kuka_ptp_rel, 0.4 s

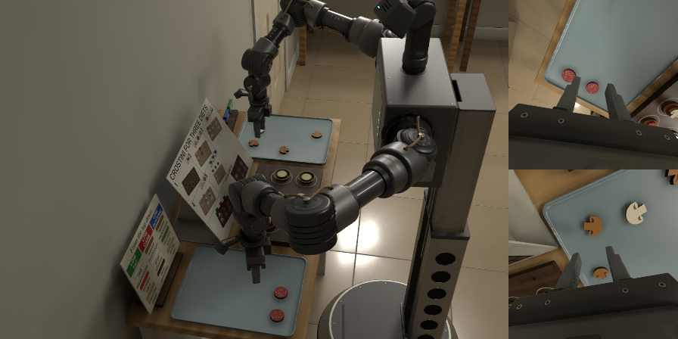R joints 100 36 -126 101 -59 3 -15, 516 -305 81, 0 0 -100, -22 -98 0, 42. L joints 107 56 -121 114 -71 1 -19, 451 395 135, 0 0 -100, 25 -97 0, 42. Torso joints 859. Base. Camera 275 1379 1346, 12 -75 -65, -99 -12 -5

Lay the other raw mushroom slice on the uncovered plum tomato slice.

R: PTP_REL {A1 -3.60, A2 6.83, A3 0.54, A4 -9.35, A5 0.21, A6 1.10, A7 -31.21}
L: PTP_REL {A1 -0.36, A2 -0.10, A3 -0.07, A4 -0.25, A5 0.27, A6 -0.21, A7 -0.14}
SET_torso({t1 2.3})
